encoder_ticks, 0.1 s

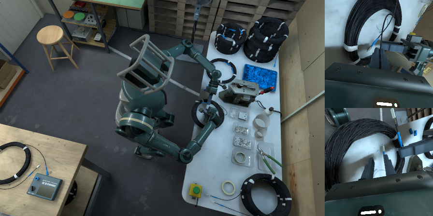R joints 65 12 -80 79 -87 62 -118, 435 113 784, -18 59 -79, 13 81 58, 26. L joints 51 61 -65 99 118 -60 22, 436 175 812, -2 -77 -63, 7 -63 77, 2. Torso joints 310. Base. Camera 276 -542 2053, -11 43 -90, 97 24 0
2786,2184,1139,2946,1059,2758,704,26,2626,2737,1313,3169,3396,1363,2300,2,310,0,0,2048

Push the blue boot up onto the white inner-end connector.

2786,2184,1139,2946,1060,2758,704,26,2626,2737,1313,3169,3396,1363,2300,0,310,0,0,2048
